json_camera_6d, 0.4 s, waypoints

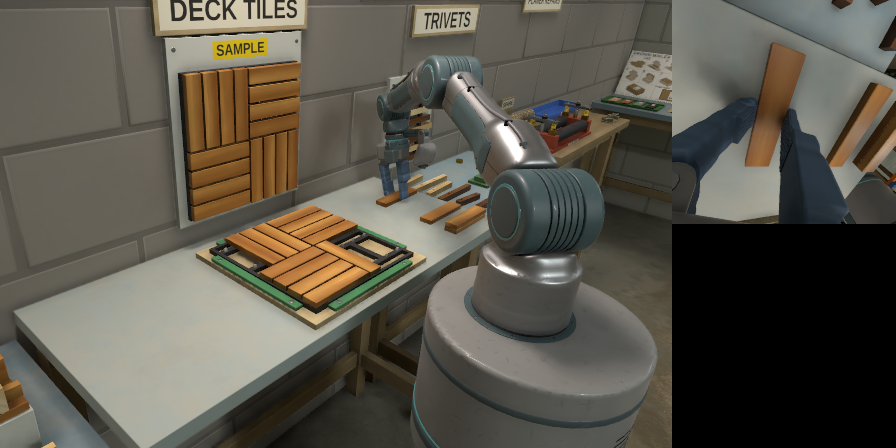R 190 -85 1508, 14 95 27, 74 9 -67, 34. Base. Camera 582, 5 -90 -43
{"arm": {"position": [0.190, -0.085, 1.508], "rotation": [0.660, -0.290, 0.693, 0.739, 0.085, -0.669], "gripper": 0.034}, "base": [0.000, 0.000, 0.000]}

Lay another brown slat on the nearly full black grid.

{"arm": {"position": [0.188, -0.106, 1.491], "rotation": [0.647, -0.293, 0.704, 0.749, 0.072, -0.659], "gripper": 0.028}, "base": [0.000, 0.000, 0.000]}
